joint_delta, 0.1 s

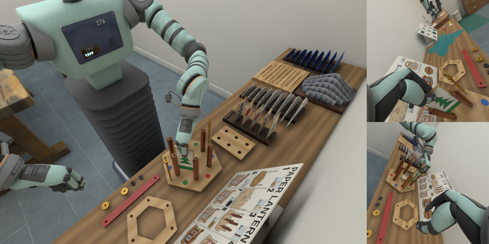R joints 68 92 -72 107 127 -51 -15, 460 -318 291, 0 0 -100, 64 77 0, 16, tips 13 20 104, 13 60 105, 5 36 62. L joints 58 21 -43 79 79 -77 18, 534 -31 208, -1 -5 -100, -55 83 -4, 0, tips 13 -33 104, 17 -43 106, 3 -45 104. Torso joints 329. Base. Camera 785 -234 689, -51 44 -74, 70 71 -7

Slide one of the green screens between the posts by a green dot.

Rt500499500i500500500m500500500 L470484489471465548457500t501491497i500503498m500502499
